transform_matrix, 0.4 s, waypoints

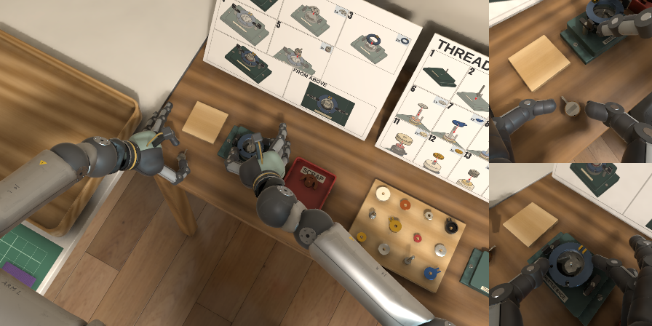R 571 298 52, 59 48 -65, 66 -75 5, 51, tips 0 -35 145, 23 78 145, 0 34 146, -23 78 145. L 505 434 40, 52 -42 -74, -70 -71 -8, 32, tips 0 26 129, 23 -102 129, 0 -24 131, -23 -102 129. Camera 158 120 1271, 29 14 -95, 40 -91 -1
right matrix: 0.468 0.658 0.590 0.571 0.456 -0.751 0.477 0.298 0.757 0.045 -0.652 0.052; gripper: 0.051; thumb: 0.000 -0.035 0.145; index: 0.023 0.078 0.145; middle: 0.000 0.034 0.146; ring: -0.023 0.078 0.145
left matrix: 0.492 -0.698 0.521 0.505 -0.562 -0.711 -0.422 0.434 0.665 -0.085 -0.742 0.040; gripper: 0.032; thumb: 0.000 0.026 0.129; index: 0.023 -0.102 0.129; middle: 0.000 -0.024 0.131; ring: -0.023 -0.102 0.129

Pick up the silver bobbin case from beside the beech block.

right matrix: 0.465 0.658 0.593 0.571 0.453 -0.752 0.479 0.298 0.761 0.046 -0.648 0.048; gripper: 0.037; thumb: 0.000 -0.024 0.143; middle: 0.000 0.016 0.143
left matrix: 0.492 -0.698 0.520 0.504 -0.562 -0.711 -0.422 0.434 0.665 -0.085 -0.742 0.039; thumb: 0.000 0.025 0.128; index: 0.023 -0.102 0.130
